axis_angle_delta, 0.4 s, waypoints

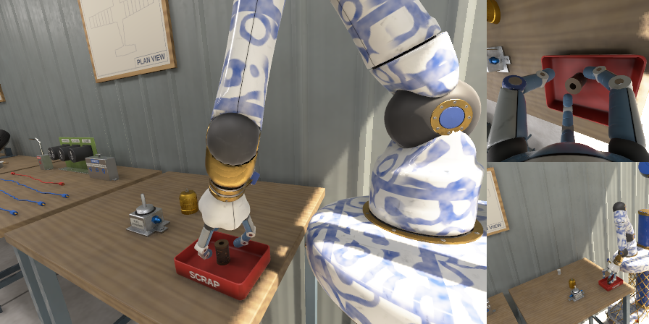R 395 106 903, 38 -27 -88, -71 52 -47, 53, tips 0 -32 147, 31 18 148, -31 18 148. Base. Camera 131 444 1171, 48 -84 -25, -87 -48 -8

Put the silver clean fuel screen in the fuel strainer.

position: 0.1 -0.2 2.4; rotation: -0.04 0.02 -1.00 0.5; gripper: 5.9; thumb: 0.0 -0.6 0.0; index: 0.1 0.1 -0.1; middle: -0.1 0.1 -0.1
base: 0.0 0.0 0.0
